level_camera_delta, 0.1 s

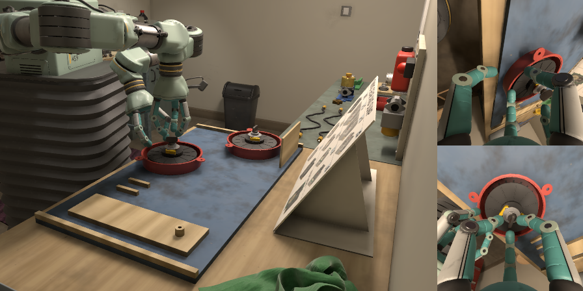R -116 345 973, 0 100 0, -10 0 -100, 27, tips 0 -22 147, 19 11 146, -18 11 147. L -178 405 1038, 35 87 -34, 92 -26 28, 52, tips 0 36 145, 29 -17 146, -29 -14 146. Base. Camera 452, 1 37 93, 100 -3 0

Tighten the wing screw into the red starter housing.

R500500501500427500501t500500500i501501500m499501500 L499511502501500504501t500499501i500500500m500497501 B500500500
